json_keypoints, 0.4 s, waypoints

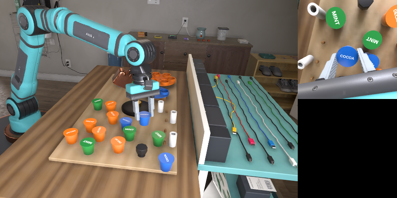R 809 -463 85, 9 -15 -98, -87 -50 0, 47. Camera 820 -1137 492, 0 89 -45, 100 2 4
{"arm": {"points": [798.6, -445.5, 202.9, 838.3, -446.7, 84.8, 780.2, -479.8, 84.6]}}

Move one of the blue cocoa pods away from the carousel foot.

{"arm": {"points": [808.2, -447.9, 169.7, 847.2, -450.2, 51.8, 791.4, -482.1, 51.4]}}
